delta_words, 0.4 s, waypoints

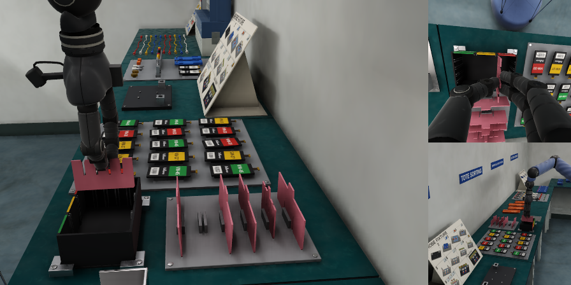R -186 288 629, 1 99 12, -9 -12 99, 0, tips 0 -11 176, 15 9 178, -15 9 178. Camera 416, 0 39 92, 100 0 0

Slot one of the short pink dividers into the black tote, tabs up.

R left 2 down 7 near 5 tipaway 1 ccw 1 tipright 4t500514494i500489496m500489496
